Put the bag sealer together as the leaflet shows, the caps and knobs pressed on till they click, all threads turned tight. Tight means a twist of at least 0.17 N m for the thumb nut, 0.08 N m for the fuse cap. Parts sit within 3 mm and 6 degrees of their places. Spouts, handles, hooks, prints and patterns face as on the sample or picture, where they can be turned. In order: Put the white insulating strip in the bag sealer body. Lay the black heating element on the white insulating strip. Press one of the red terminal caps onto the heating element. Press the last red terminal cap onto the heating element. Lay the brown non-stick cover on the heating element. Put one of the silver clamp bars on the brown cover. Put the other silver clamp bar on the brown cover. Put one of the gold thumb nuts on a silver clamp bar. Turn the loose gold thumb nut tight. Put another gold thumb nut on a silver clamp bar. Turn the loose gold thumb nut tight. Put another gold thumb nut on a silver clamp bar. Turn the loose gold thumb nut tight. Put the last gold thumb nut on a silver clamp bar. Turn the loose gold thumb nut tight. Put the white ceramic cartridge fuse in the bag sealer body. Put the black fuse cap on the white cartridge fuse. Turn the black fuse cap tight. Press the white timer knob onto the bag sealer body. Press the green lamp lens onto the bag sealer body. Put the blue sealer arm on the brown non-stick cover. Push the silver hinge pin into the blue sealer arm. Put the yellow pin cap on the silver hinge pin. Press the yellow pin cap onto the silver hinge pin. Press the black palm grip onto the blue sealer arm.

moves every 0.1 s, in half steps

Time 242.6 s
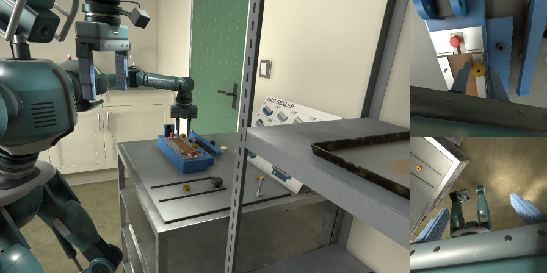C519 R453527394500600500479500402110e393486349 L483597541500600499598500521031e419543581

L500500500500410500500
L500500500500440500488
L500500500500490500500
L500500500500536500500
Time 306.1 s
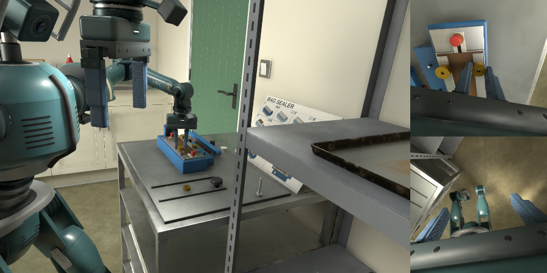C519 R471527354500600500479500402110e412485309 L483598505499600500401499486024e420530545

L498500499500528500500
L498500499500552500500
L498500499499540502500
hold
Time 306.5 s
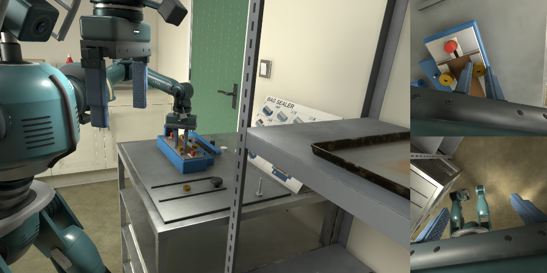C519 R471527354500600500479500402110e412485309 L483598505499600500401499511023e420529545

hold
hold
L500500500502526501500
L500500500502550501500
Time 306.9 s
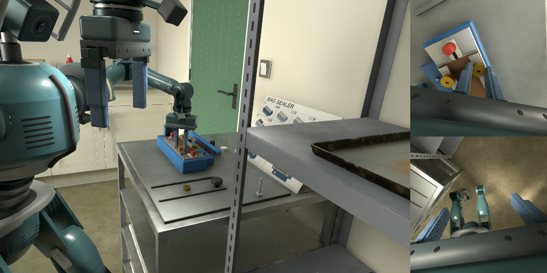C519 R471527354500600500479500402110e412485309 L483598505499600501403499523023e421530545

L500500500499538502500e503508500
hold
hold
hold
L498500499500504500510
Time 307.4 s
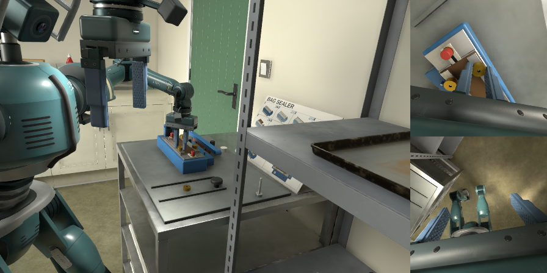C519 R471527354500600500479500402110e412485309 L483598505499600500406499533023e421531545

L498500499500504500508
hold
hold
hold
hold
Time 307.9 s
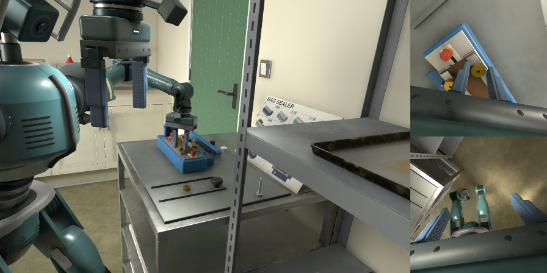C519 R471527354500600500479500402110e412485309 L483598505499600500406499535031e421530545

L500492500
L500484500
L500482500
L500484500500496500509
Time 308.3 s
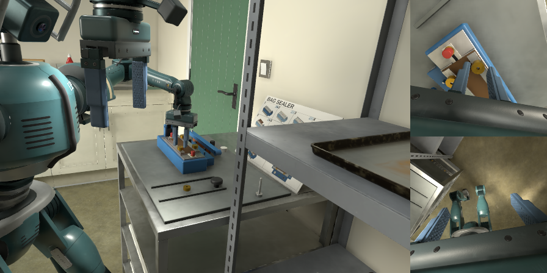C519 R471527354500600500479500402110e412485309 L483595505499600500406499534031e420530545

L500488500500470500500
L500496500500442500500
L500500500501420498500
L502500501501408498500
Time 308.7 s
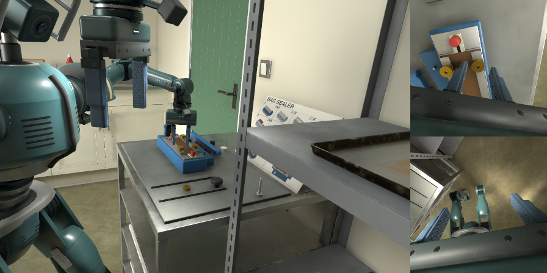C519 R471527354500600500479500402110e412485309 L483594505499600500401499489040e420530545

L500500500501402498500
L500500500503400500500
L500500500503400500500e502508501
L500500500501400498500
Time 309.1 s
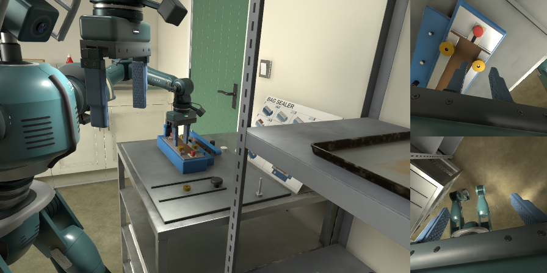C519 R471527354500600500479500402110e412485309 L483594505499600500428500431040e420530545

L500500500501400498500
L500500500500400500500
L500500500501400498500
L500500500501402498500
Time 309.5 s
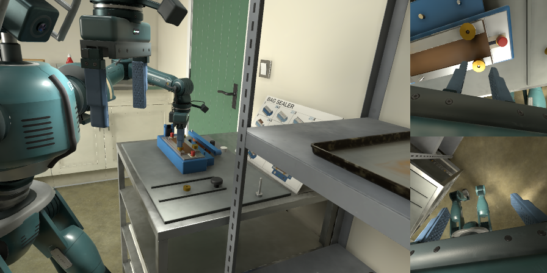C519 R471527354500600500479500402110e412485309 L483594505500600500503500400040e420529545

L500500500501412498500
L500498500501428498500
L501490498500456500500
L501482493500482500500
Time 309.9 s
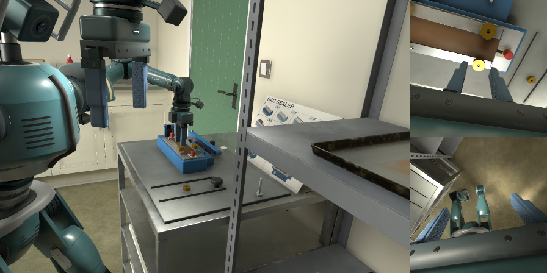C519 R471527354500600500479500402110e412485309 L483593505500600500546500411040e420529544

L506484478500486500500
L509492463500480500500
L511504448500474500500
L513512440500468500500
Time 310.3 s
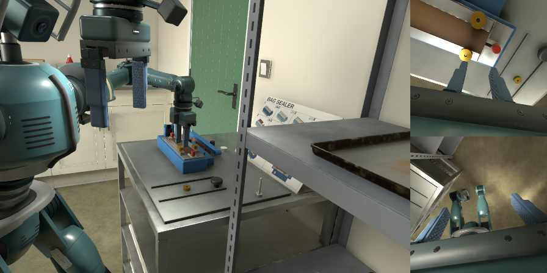C519 R471527354500600500479500402110e412485309 L485592496500600500560500420040e426534544

L513518437500464500500
L514522435500464500500
L514526435500464500500
L514528435501464498500
